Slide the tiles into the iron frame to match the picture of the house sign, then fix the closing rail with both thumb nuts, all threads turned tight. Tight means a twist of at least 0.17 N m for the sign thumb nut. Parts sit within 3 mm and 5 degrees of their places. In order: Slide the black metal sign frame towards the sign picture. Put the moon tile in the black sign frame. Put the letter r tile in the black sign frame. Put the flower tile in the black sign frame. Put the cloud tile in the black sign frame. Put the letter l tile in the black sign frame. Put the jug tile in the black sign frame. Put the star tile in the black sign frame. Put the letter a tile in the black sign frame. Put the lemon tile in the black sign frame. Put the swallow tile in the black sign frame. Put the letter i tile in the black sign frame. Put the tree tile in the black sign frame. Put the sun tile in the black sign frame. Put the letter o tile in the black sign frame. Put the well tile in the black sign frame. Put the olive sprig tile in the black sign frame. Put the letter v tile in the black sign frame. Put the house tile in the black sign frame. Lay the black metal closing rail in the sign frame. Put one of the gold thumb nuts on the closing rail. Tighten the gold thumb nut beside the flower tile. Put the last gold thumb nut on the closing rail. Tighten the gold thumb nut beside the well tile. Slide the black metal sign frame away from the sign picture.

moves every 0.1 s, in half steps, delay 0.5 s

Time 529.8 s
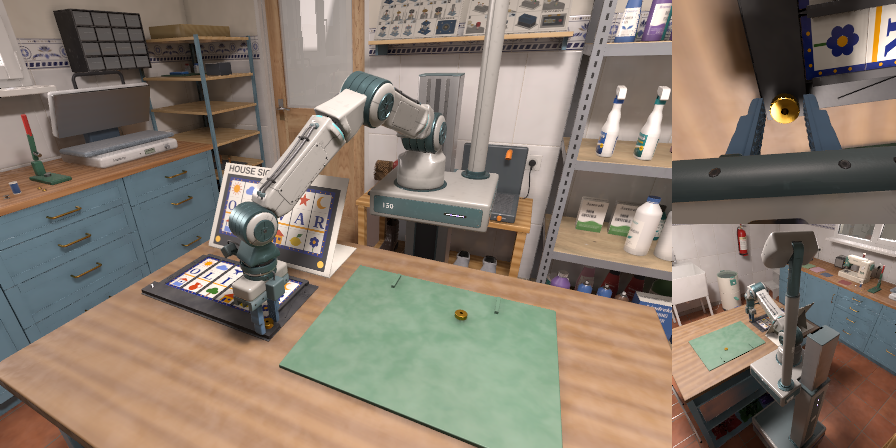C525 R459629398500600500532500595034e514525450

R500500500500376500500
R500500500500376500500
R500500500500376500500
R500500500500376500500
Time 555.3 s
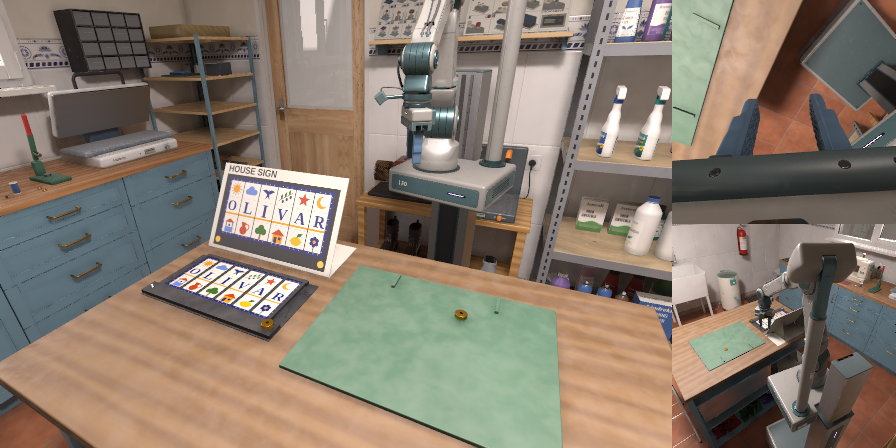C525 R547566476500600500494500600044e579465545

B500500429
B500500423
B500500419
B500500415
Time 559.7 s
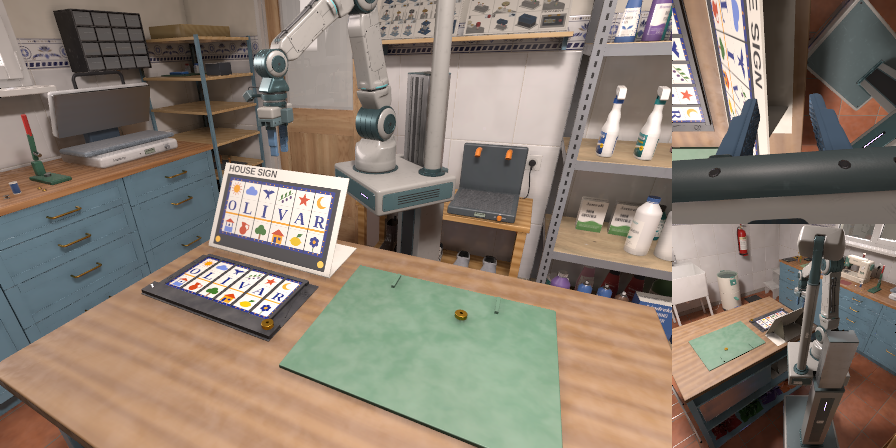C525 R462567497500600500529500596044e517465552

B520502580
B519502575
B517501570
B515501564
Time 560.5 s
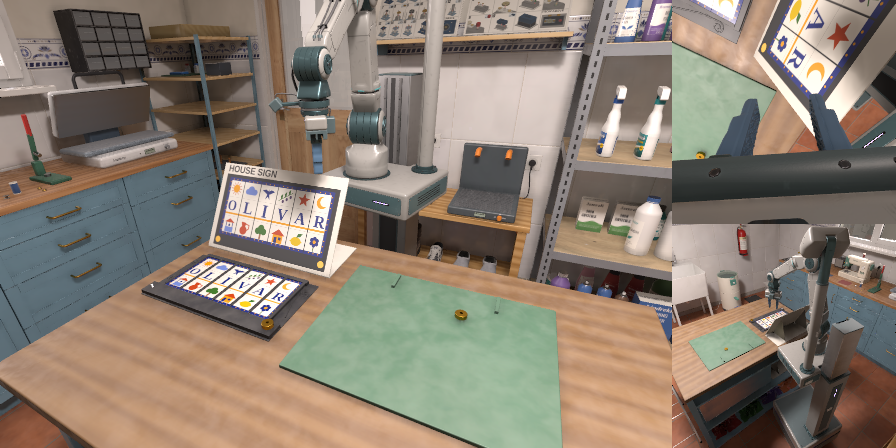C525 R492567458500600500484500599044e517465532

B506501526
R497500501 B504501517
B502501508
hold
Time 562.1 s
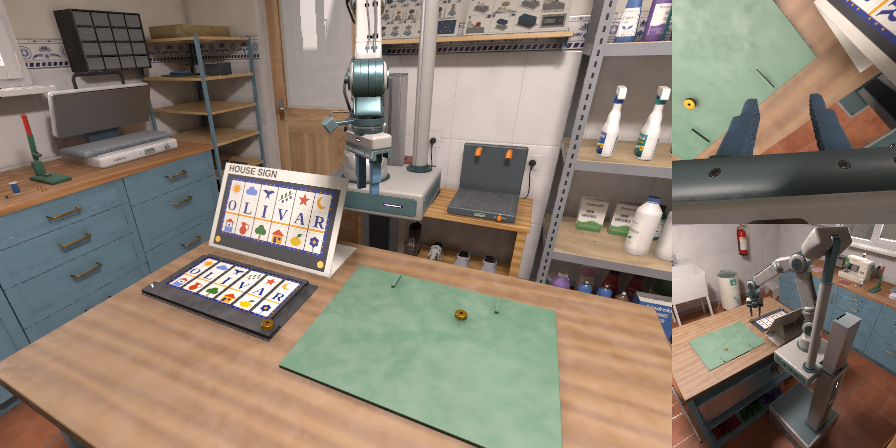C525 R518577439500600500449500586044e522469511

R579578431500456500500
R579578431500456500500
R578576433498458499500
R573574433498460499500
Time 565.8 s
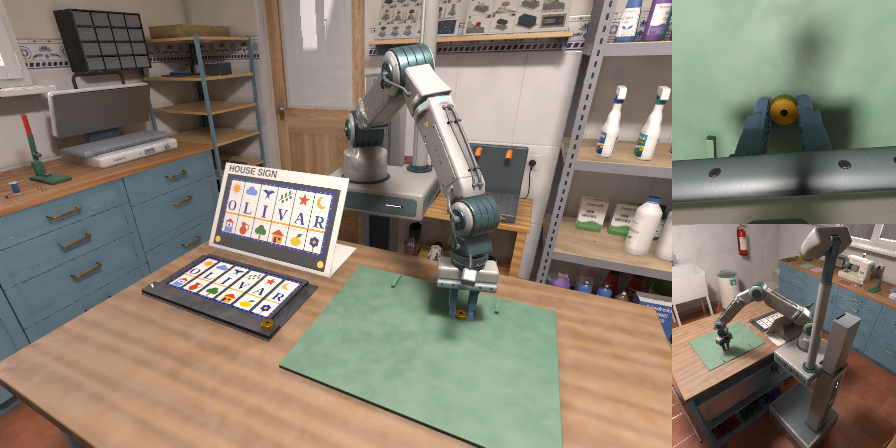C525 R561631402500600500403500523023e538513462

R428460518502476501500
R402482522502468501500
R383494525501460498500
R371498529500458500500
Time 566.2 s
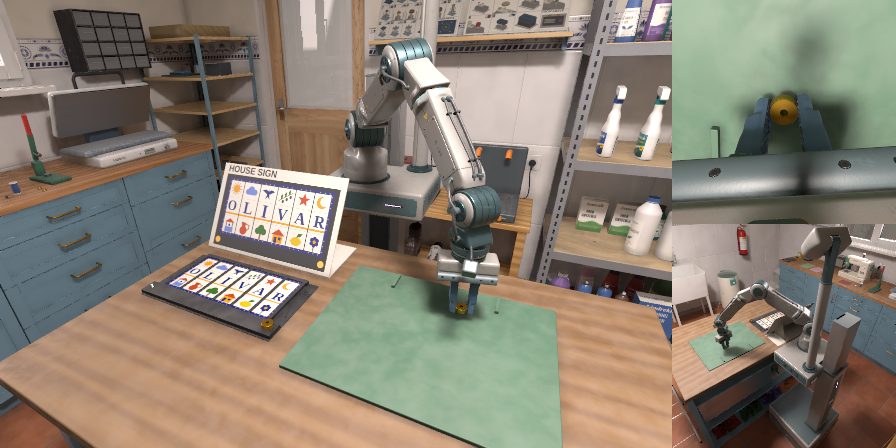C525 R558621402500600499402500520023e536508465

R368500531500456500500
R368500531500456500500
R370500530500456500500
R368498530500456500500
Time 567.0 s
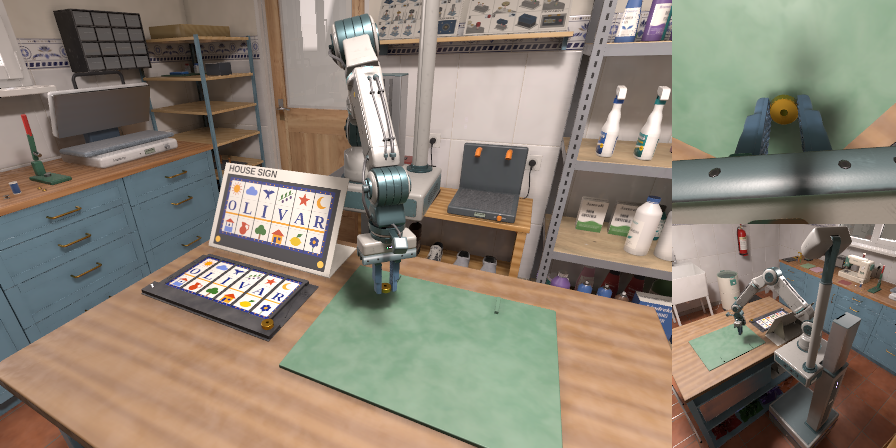C525 R515618412501600500405500470023e506497473

R370500530500454500500
R368500530500456500500
R368500530499456502500
R370500530499456502500
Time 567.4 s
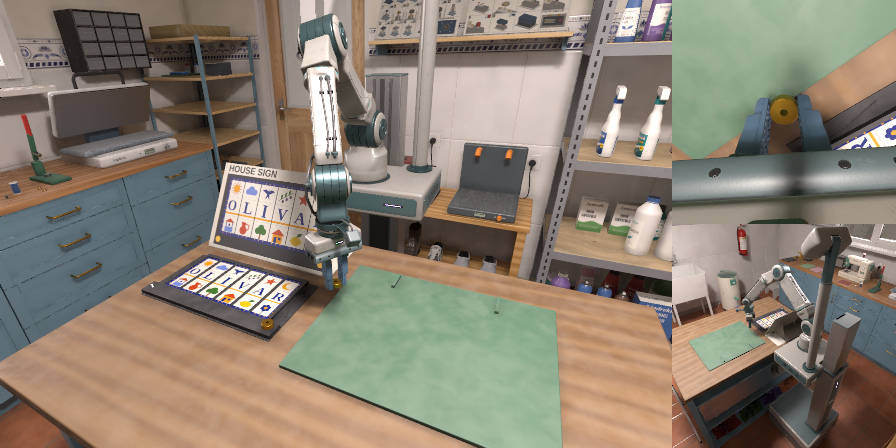C525 R488618417500600500418500442023e489497480

R370500532500456500500
R368500531500456500500
R368500530500456500500
R370500530499454502500
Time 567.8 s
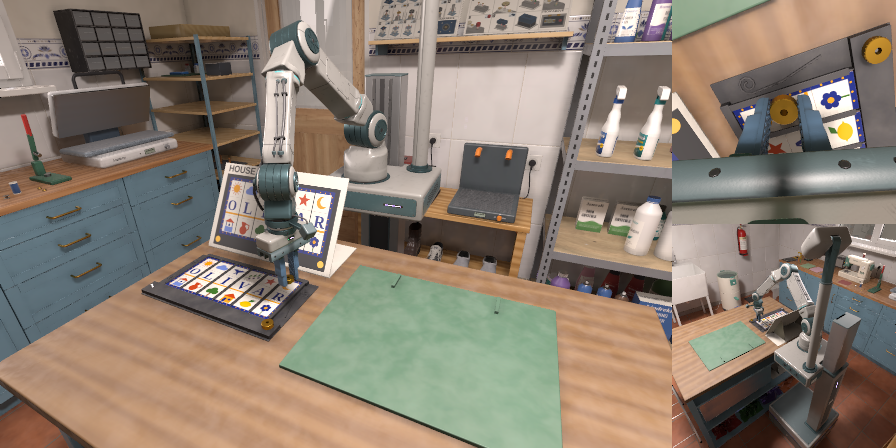C525 R459618424500600500443500418023e472501487

R370500530499454502500
R368500531499456502500
R368500530500456500500
R370500530500456500500
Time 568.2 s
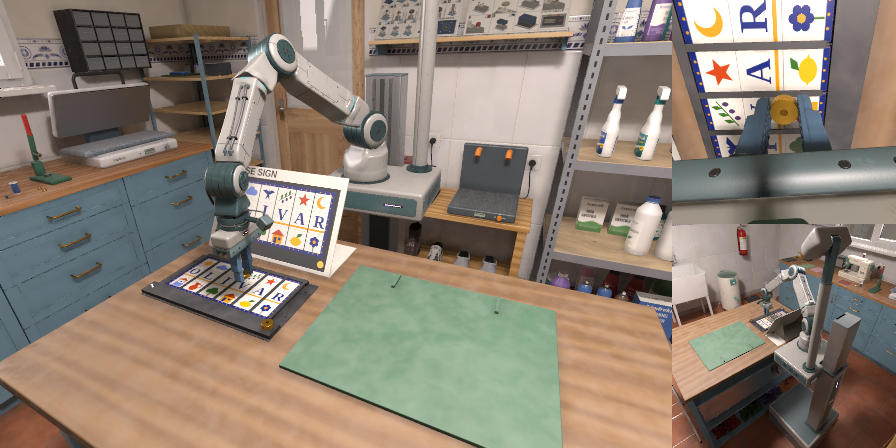C525 R433618429501600500471501404023e458507496

R373500529499456502500
R387506527499462502500
R414514520499470502500
R443522513499480502500
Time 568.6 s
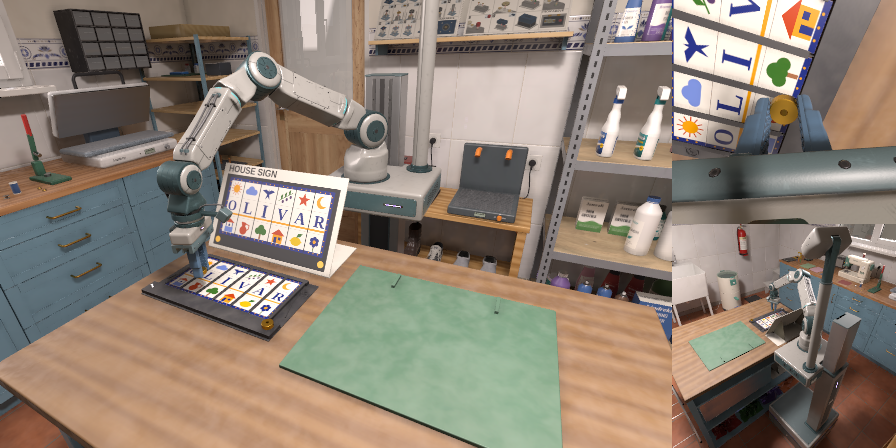C525 R406618435501600501502501400023e447518502

R469526507499488502500
R488526504
R497520501
R500510500
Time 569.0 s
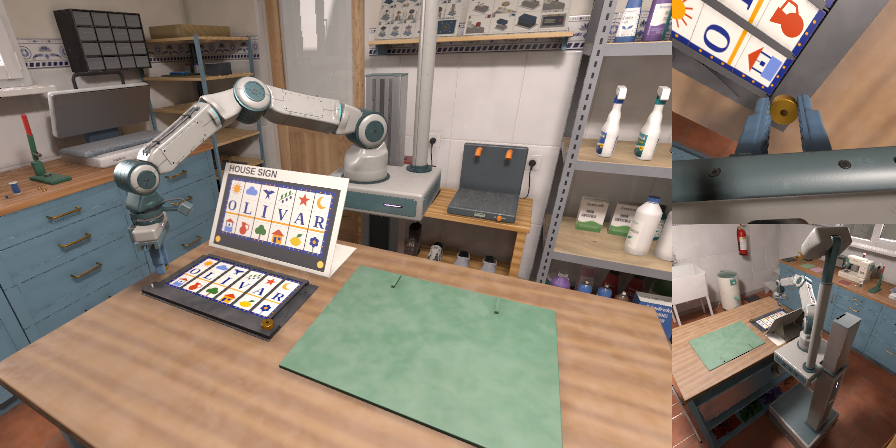C525 R387619439501600500524500403023e440533503

hold
hold
R500500500
R498502499
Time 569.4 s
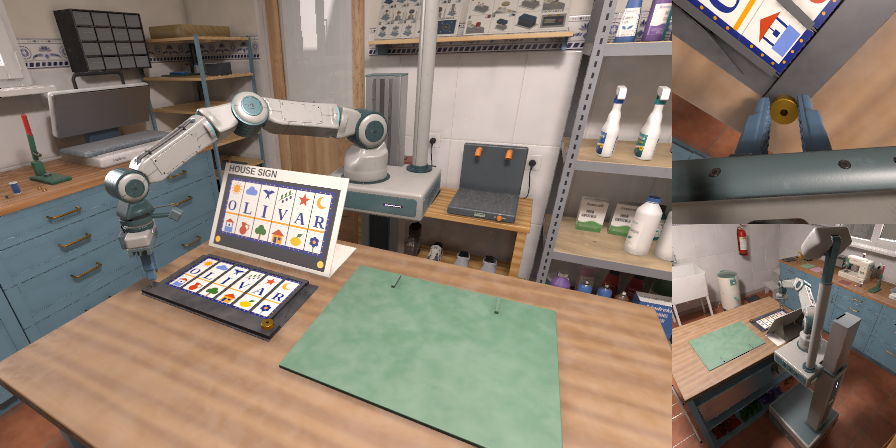C525 R383624440500600500529500404023e439539502

R496506498
R494508498500498500500
R493508497
R493508497
R494508498
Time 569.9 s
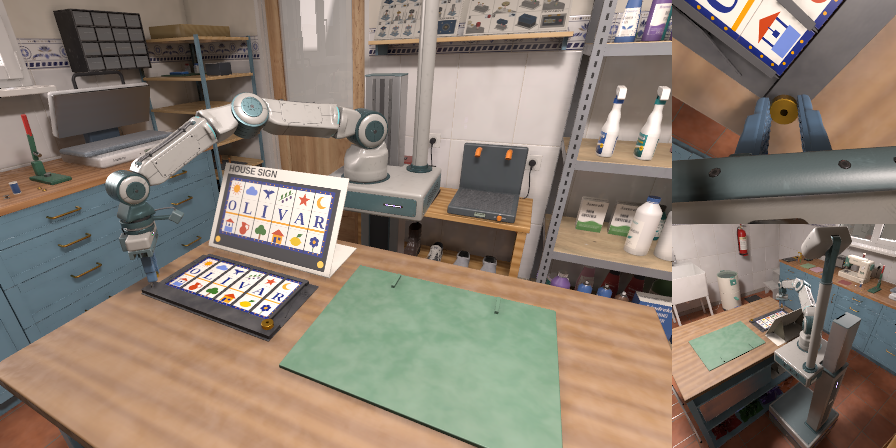C525 R382625440500600500529500404023e439539502

R496508498
R498508499
R500508500
R500508500
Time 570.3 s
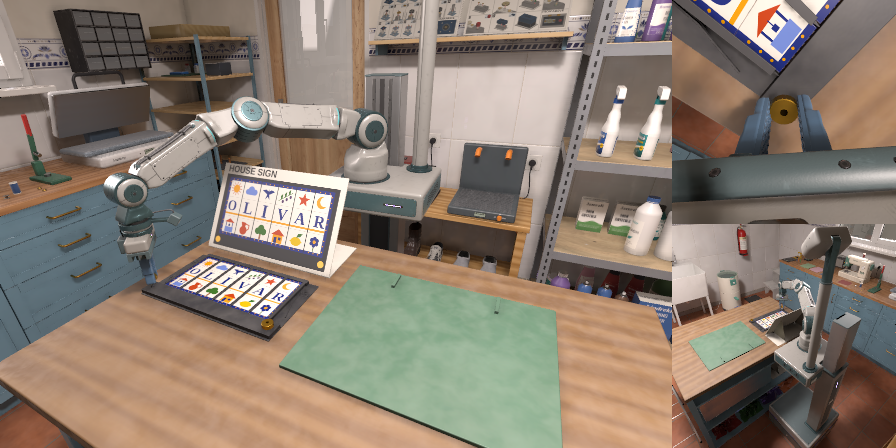C525 R381626440500600500530500405023e439542501

R500506500
R500506500
hold
hold
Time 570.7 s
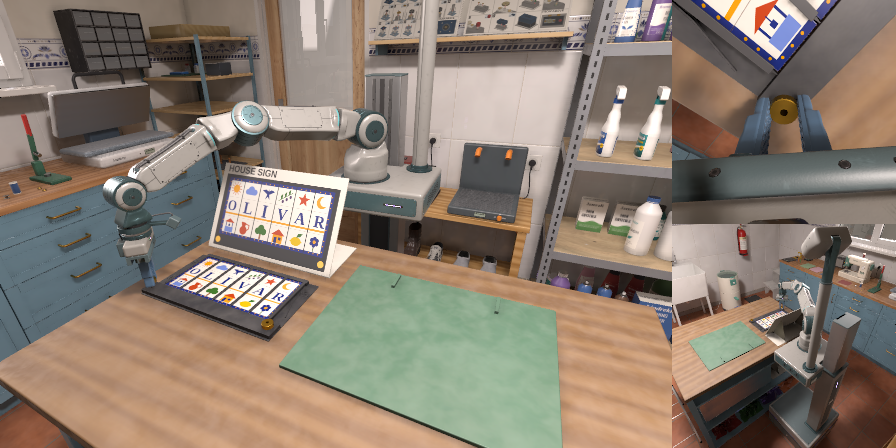C525 R381628439500600500530500405023e439544500

R500502500500524500500
R500502500500552500500
R500502500501586498500e502504494
R500502500501608498500
R500502500500620500500
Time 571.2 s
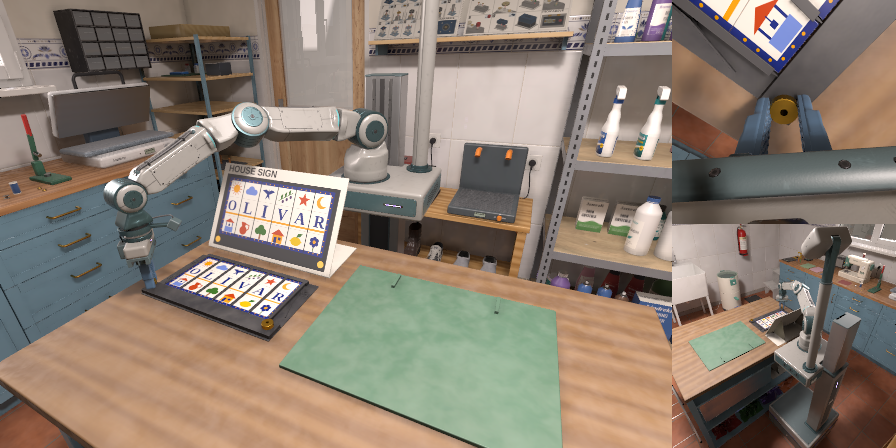C525 R381629440500600500530500405023e439545500

R500502500500624500500
R500502500500624500500
R500502500501624498500
R500502500501624498500
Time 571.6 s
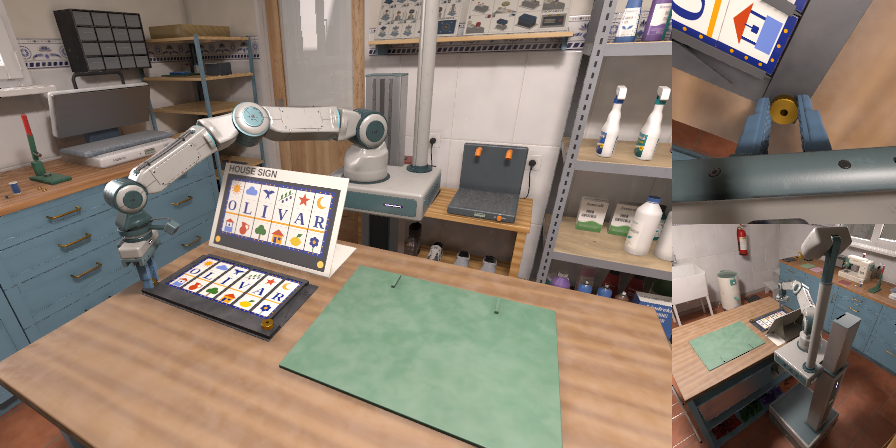C525 R381629439500600500478500402023e440545499

R500502500500624500500
R500500500500624500500
R500500500501624498500
R503500499501624498500e506498496
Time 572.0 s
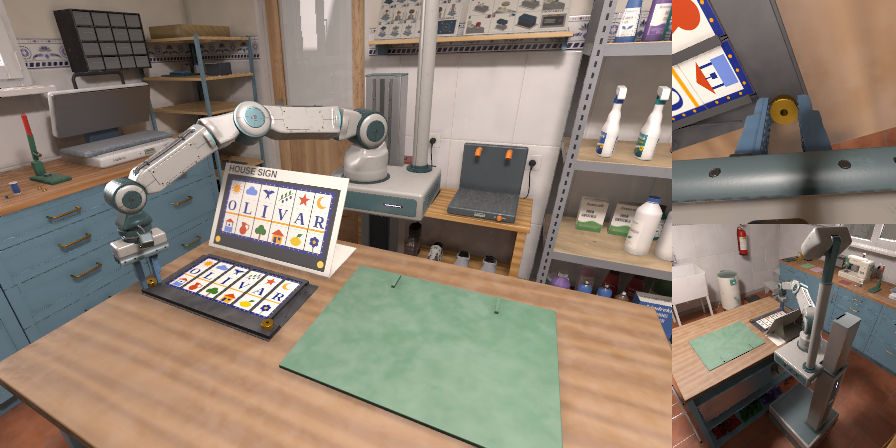C525 R381629439500600500412500452023e441543497

R503500499500624500500
R503500499498624499500
R502500501498624499500
R503500499499624497500
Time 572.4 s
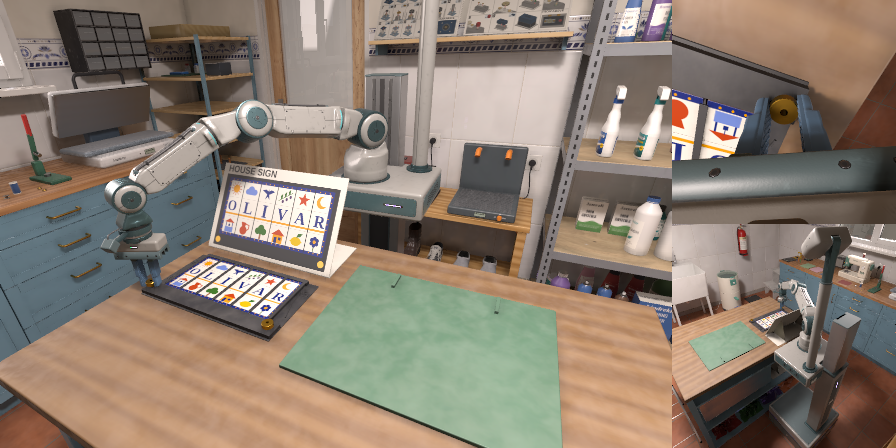C525 R380629439500600500407500536023e443542494

R503500499499626497500
R503500499501624498500
R501500498500624500500
R501500498500624500500
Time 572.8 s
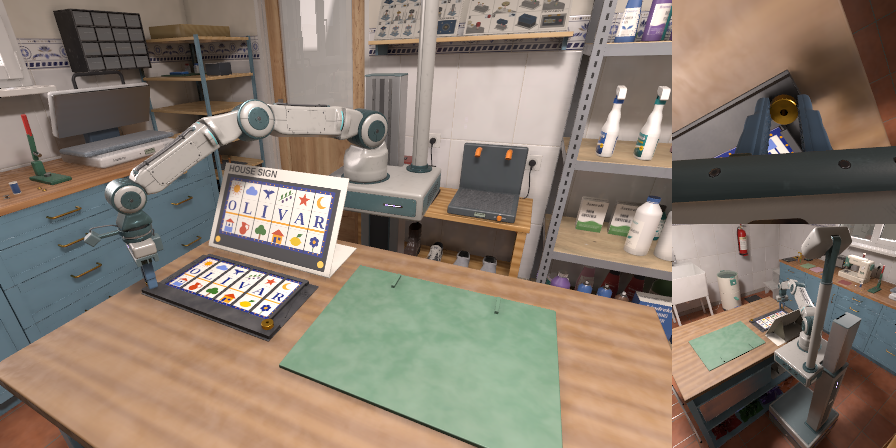C525 R380629440499600500466500594023e444541493

R501500498500624500500
R501500498500624500500
R501500498498624499500
R501500498498624499500
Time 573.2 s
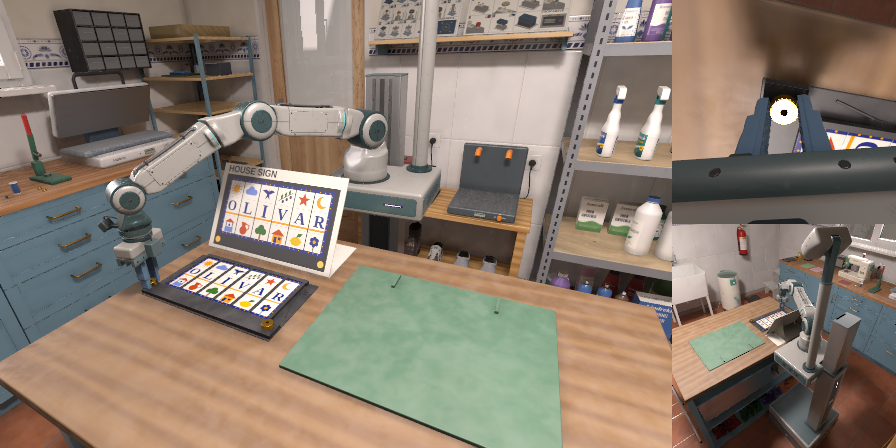C525 R380629440500600500540500592023e447541490

R501500498500620500500
R501500498500600500500
R501500498500574500500
R501500498500542500500
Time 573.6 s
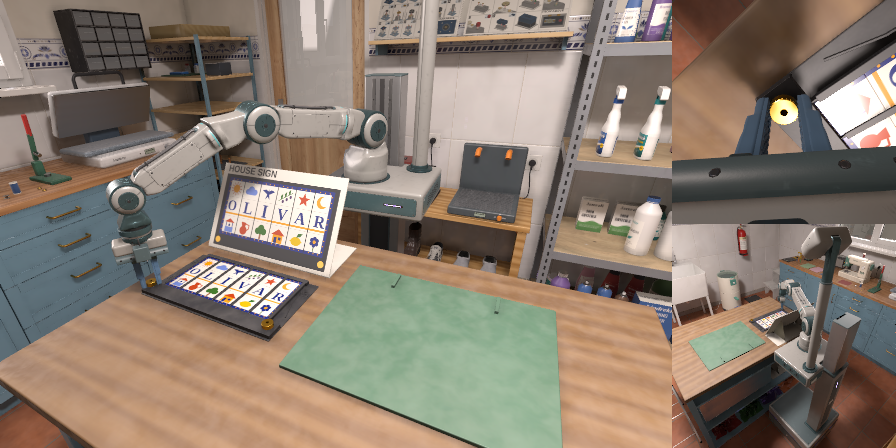C525 R380629440500600500598500519023e449541487

hold
hold
hold
R501500498500474500510
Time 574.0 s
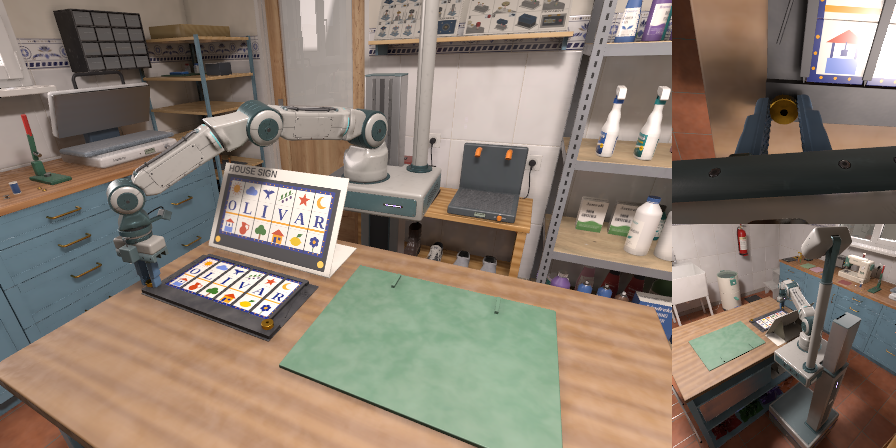C525 R381629440500600501587501451023e450542484

R501500498500446500500
R500500500500414500500
R499500502500392500500
R500500500500378500500
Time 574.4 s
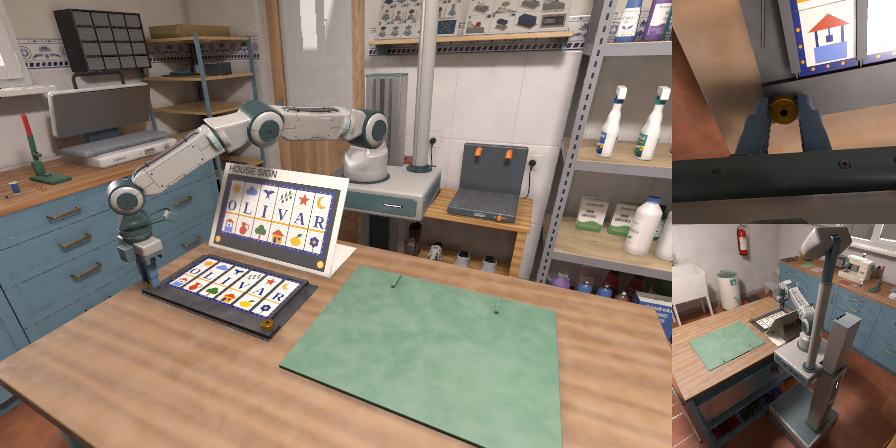C525 R381629440500600501583501444023e451542484

R500498500500376500500
R499498502500376500500
R500498500500376500500e488498519
R500500500500376500500
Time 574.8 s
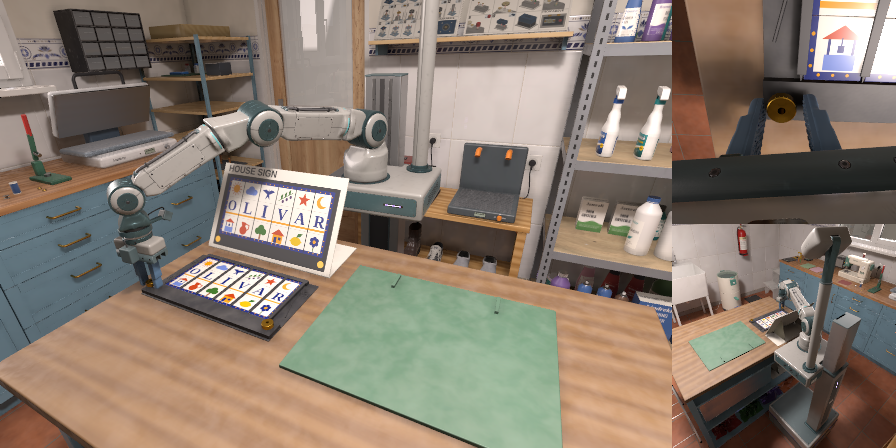C525 R381629439500600500599500484033e450541486

R498500499500376500500
R500500500500376500500
R500500500500376500500
R502500501500376500500
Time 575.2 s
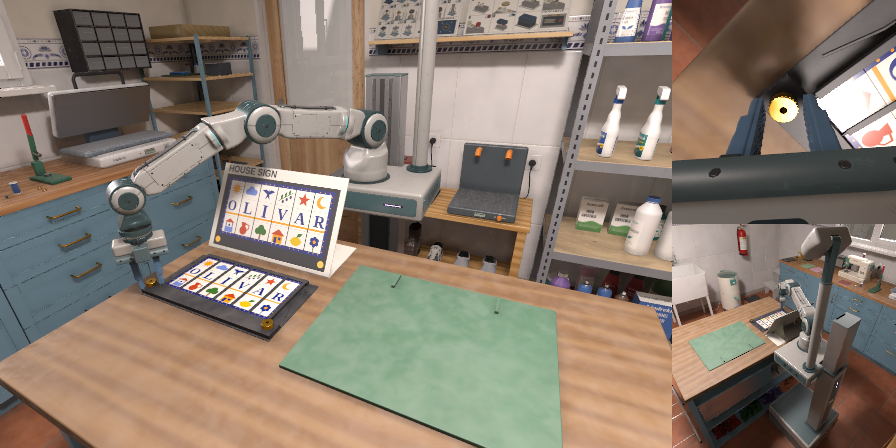C525 R381629439500600500577500564033e447541488

R499500502500376500500
R500500500500376500500
R500500500500376500500
R502500501500376500500
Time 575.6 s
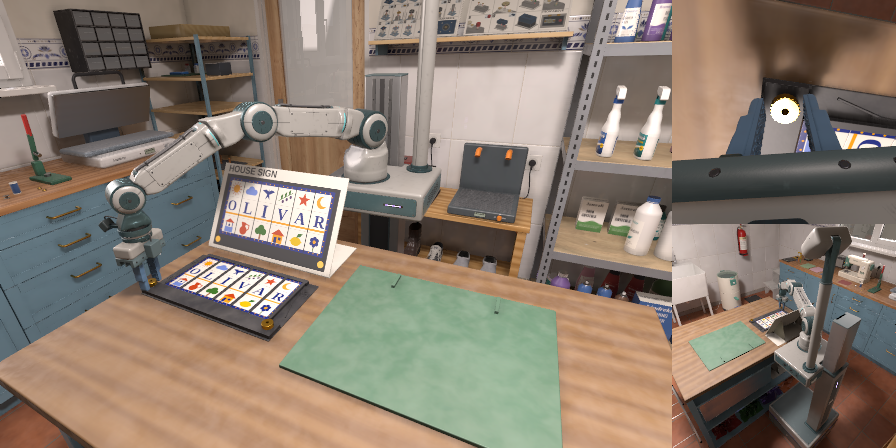C525 R381629439500600500491500600033e445541491

R502500501499376502500
R500500500499376502500
R500500500500376500500e490510518
R500500500500376500500
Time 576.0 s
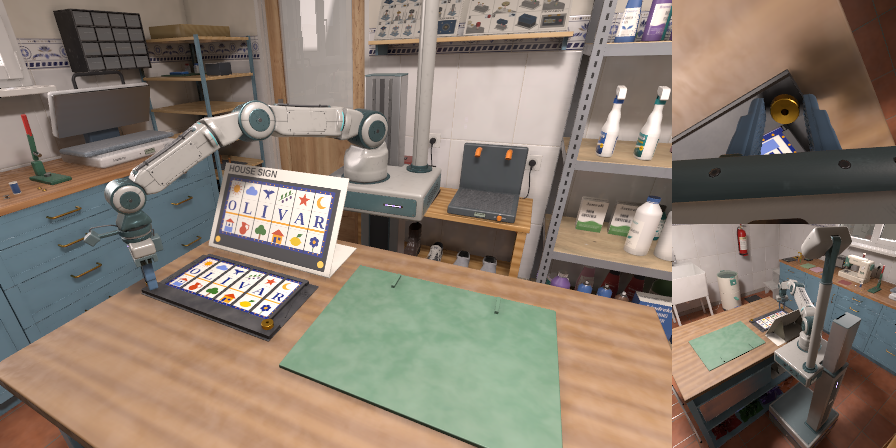C525 R380629439500600500418500558033e443542494

R499500502500378500500
R500500500499376502500
R500502500499376502500
R500500500500376500500
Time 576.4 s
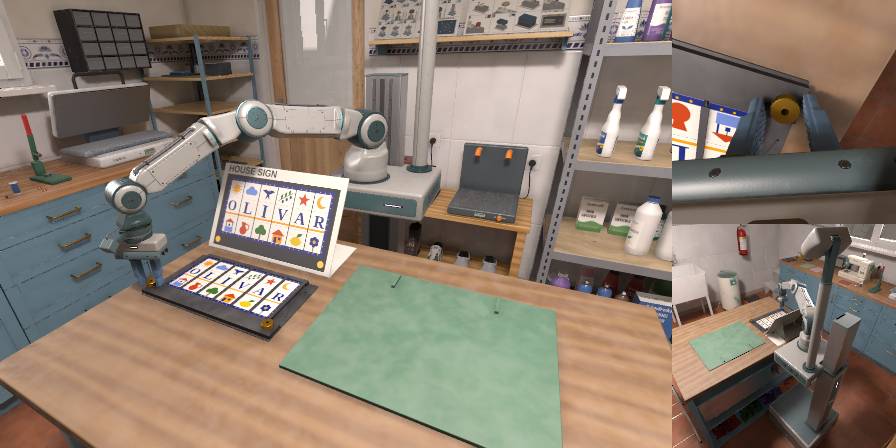C525 R381629439500600500403500475033e442543496

R500500500500380500500
R501500498500400500500
R500500500500426500500
R499498502500460500500
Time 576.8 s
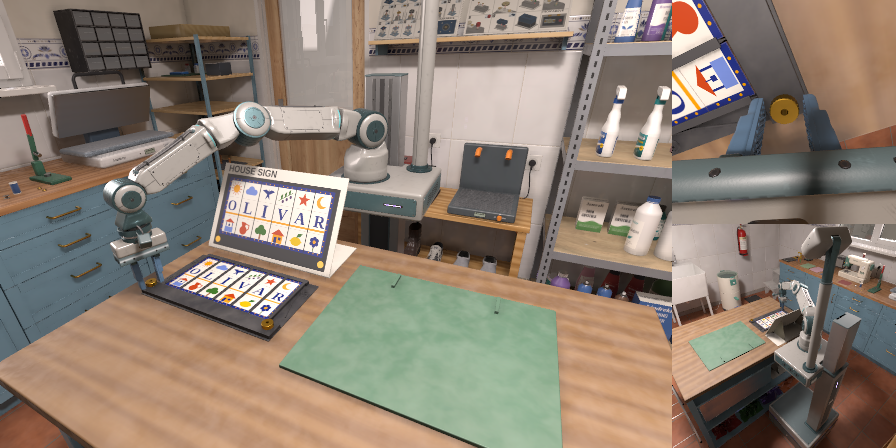C525 R381629439500600500455500411033e440544499

R499500502
R500500500499498502500
hold
R500498500500500500500
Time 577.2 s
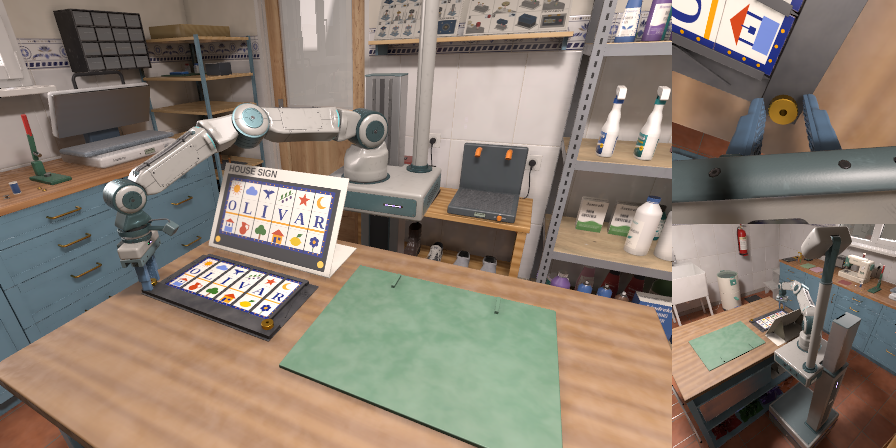C525 R381629439501600500519500402033e439546499

hold
hold
hold
R500500500500524500467
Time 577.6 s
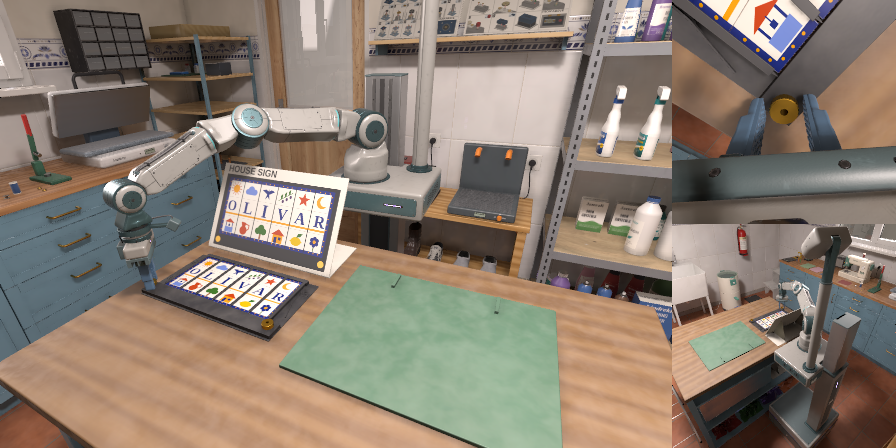C525 R381629439500600500530500405033e439545500

R500500500500552500500
R500500500500586500500
R500500500500608500500
R500500500500620500500
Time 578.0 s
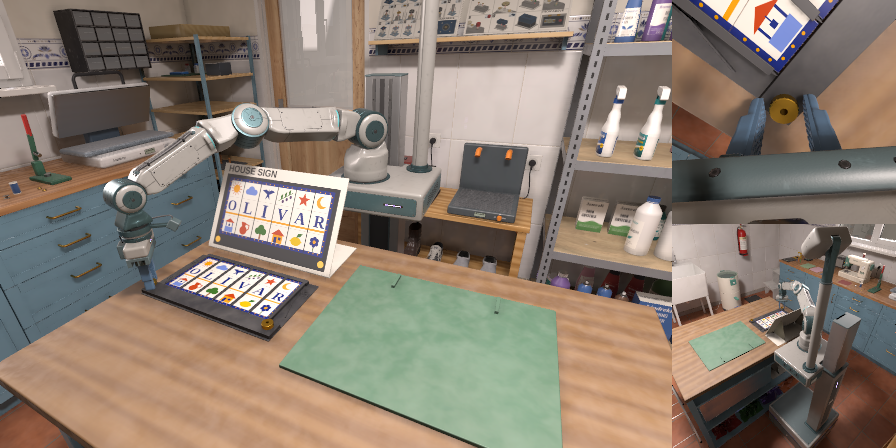C525 R381629439500600500530500405033e439546500

R501500498500624500500e504496495
R501500498500624500500
R500500500501624498500
R500500500501624498500
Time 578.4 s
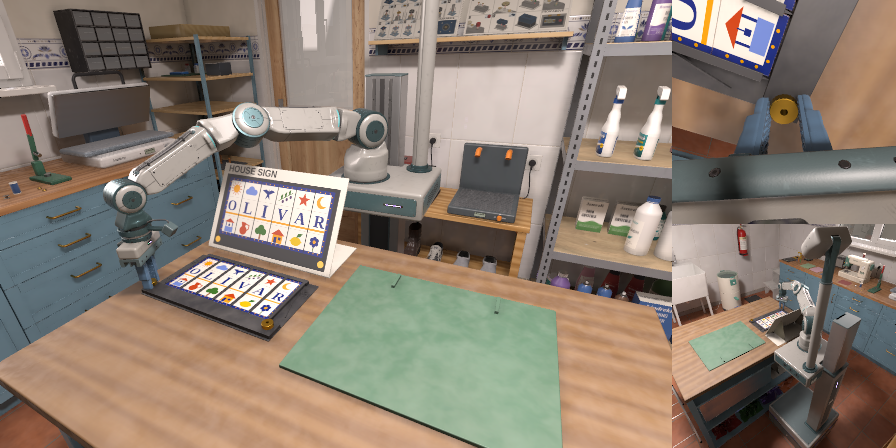C525 R381629439500600500468500405024e440545499

R500500500500624500500
R500500500500624500500
R500500500500624500500
R501500498500624500500
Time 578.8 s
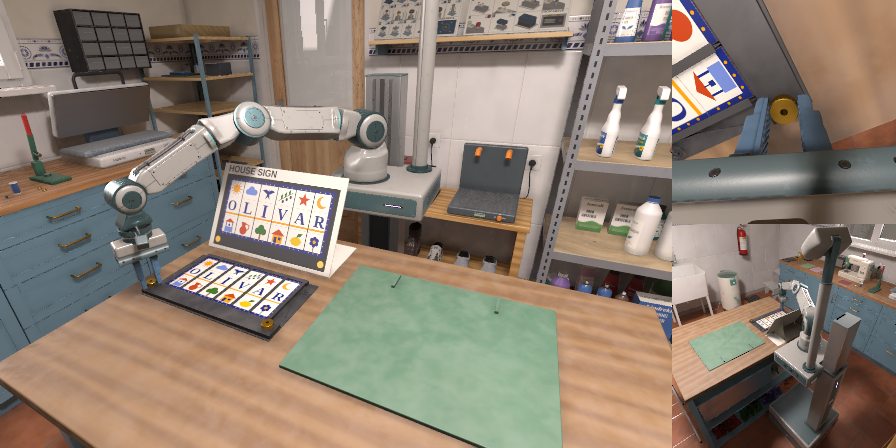C525 R381629439500600500412500453024e441544497

R501500498498624499500
R501500498498624499500
R501500498500624500500
R501500498499624497500
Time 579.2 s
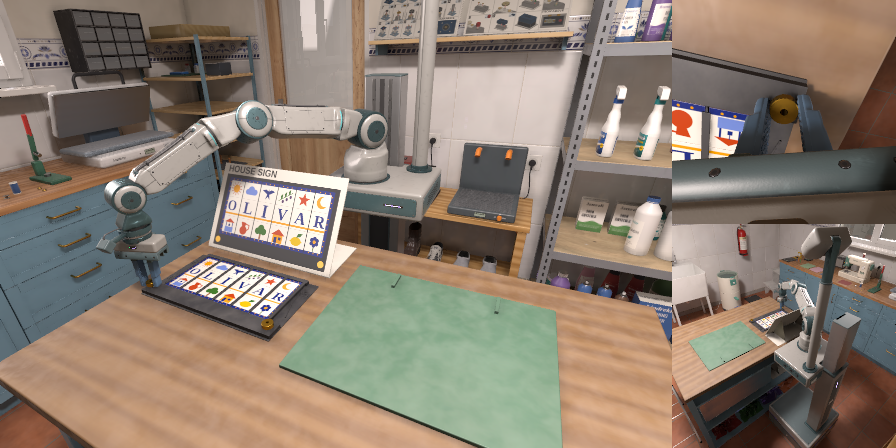C525 R380629439500600500407500536024e443542495

R501500498498624499500
R501500498500624500500
R501500498500624500500
R501500498498624499500e505498493
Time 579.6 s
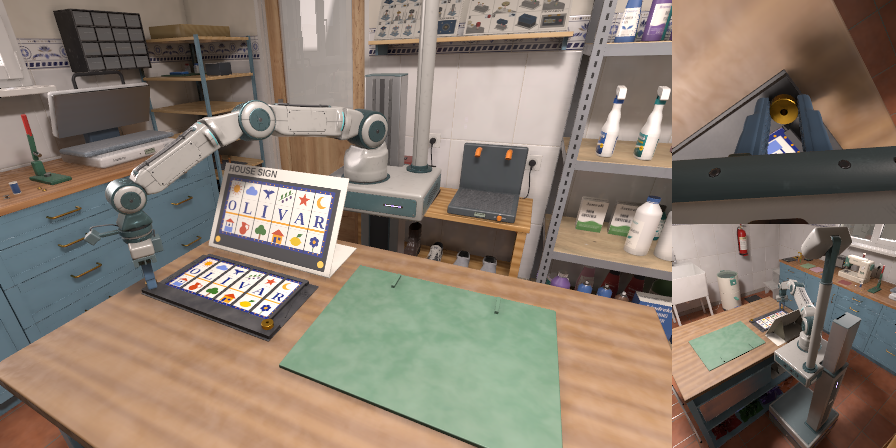C525 R380629440499600500466500594024e445541492

R501500498498624499500
R501500498498624499500
R501500498500624500500
R501500498500624500500
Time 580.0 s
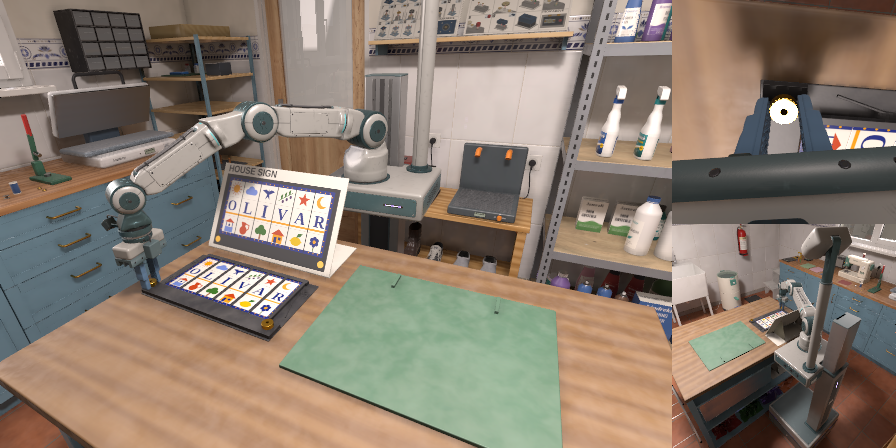C525 R380629440500600500550500587024e447541489

R501500498500620500500
R501500498500600500500
R501500498500574500500
R501500498500542500500
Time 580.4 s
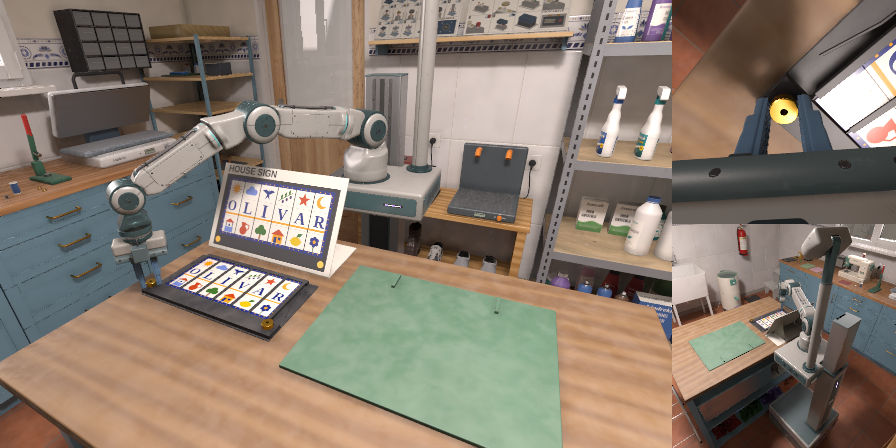C525 R380629440500600500598500519024e449541487

hold
hold
hold
R500500500500500500500
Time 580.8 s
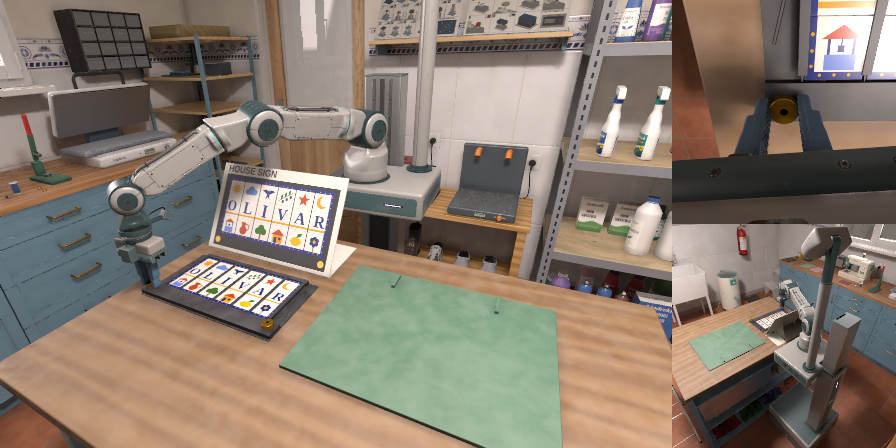C525 R380629440500600501587501451024e450542485

hold
hold
hold
R500500500500500500500
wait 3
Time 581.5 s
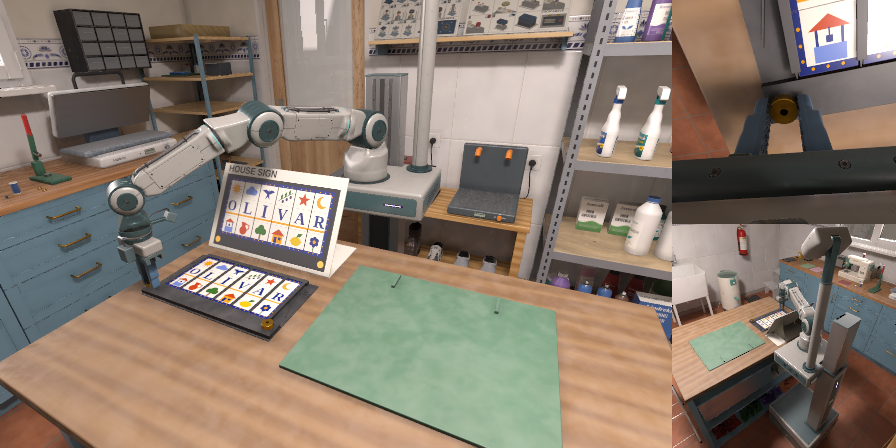C525 R380629440500600501583501444024e450542484

R501500498500474500510
R501500498500446500509
R501500498500414500500
R500500500500392500500
R500500500500378500500
R499500502500376500500
R499500502500376500500
R500498500500376500500
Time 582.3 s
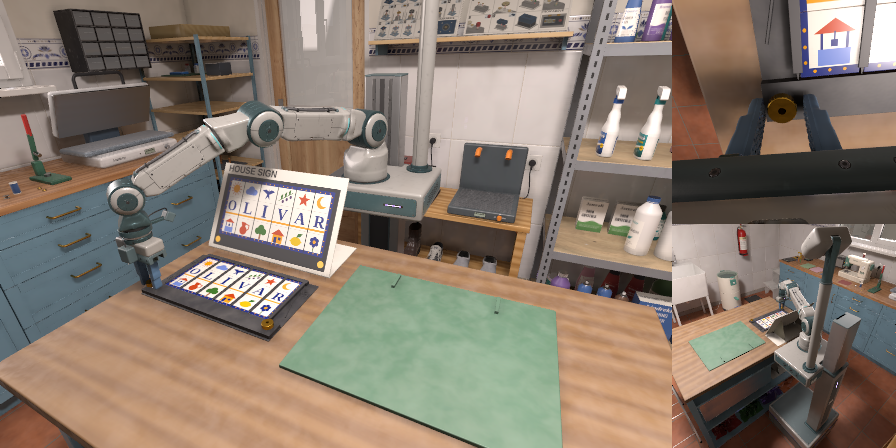C525 R381629439500600501594501465033e450542485

R500498500500376500500
R500498500500376500500
R500500500500376500500
R500500500500376500500
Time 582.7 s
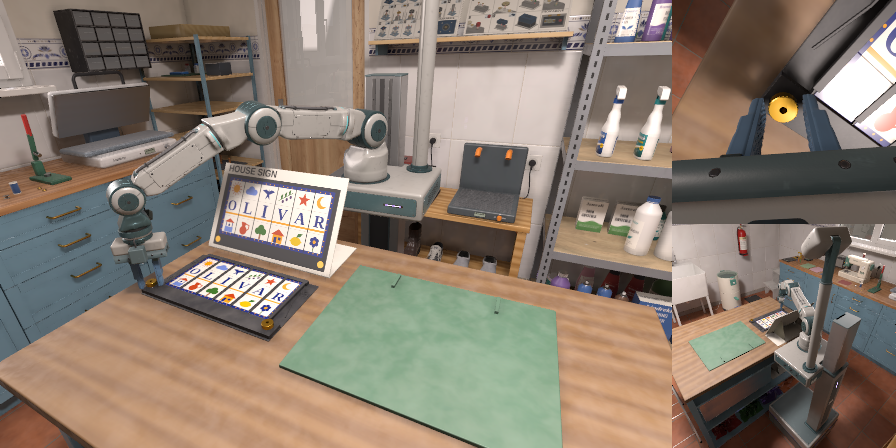C525 R381629439500600500589500546033e448541488

R500500500500376500500
R500500500500376500500
R500500500500376500500
R502500501500376500500
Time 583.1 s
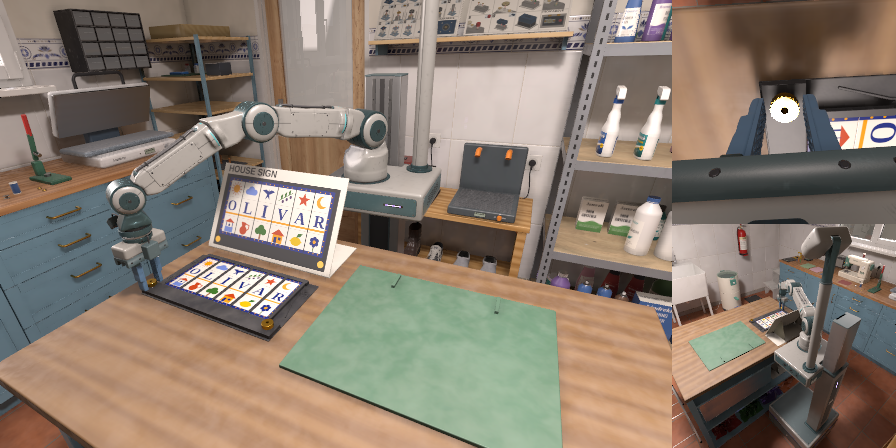C525 R381629439500600500523500597033e446541490

R501500503500376500500e488504519
R501500503499376502500
R500502500499376502500
R501500498500376500500
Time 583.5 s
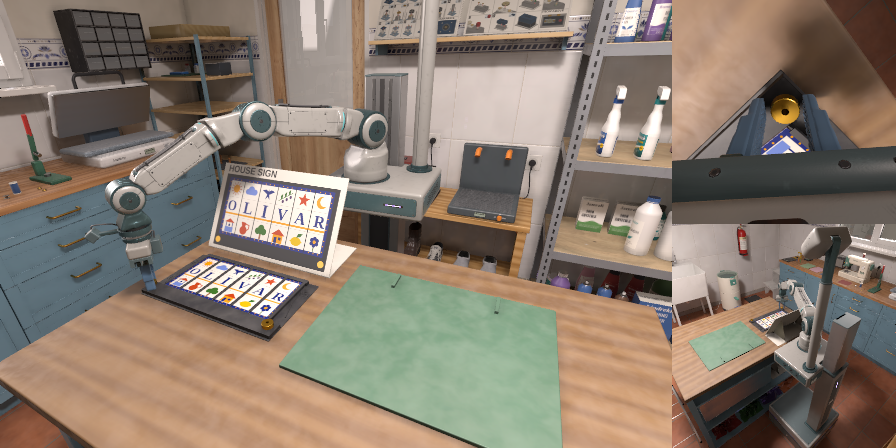C525 R380629439500600500441500581033e444542493

R501500498500378500500
R497500501500378500500
R499500502500376500500
R500500500500376500500
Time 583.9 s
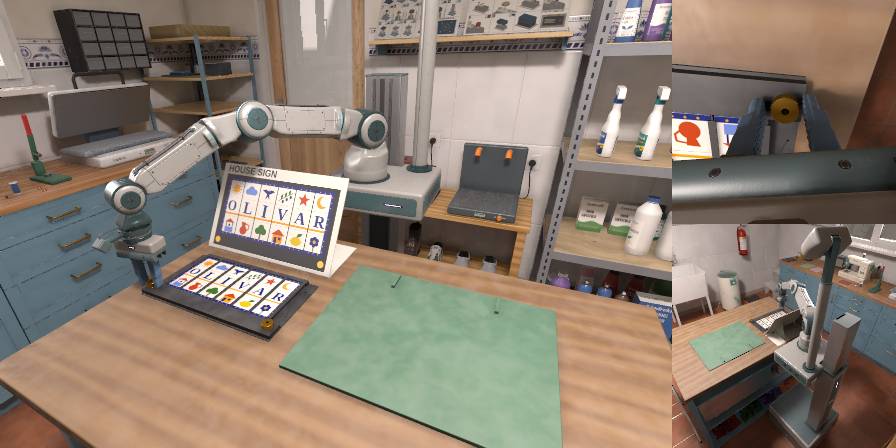C525 R381629440500600500400500508033e442542496

R501500498499376502500
R500500500499380502500
R500498500500400500500
R500500500500426500500
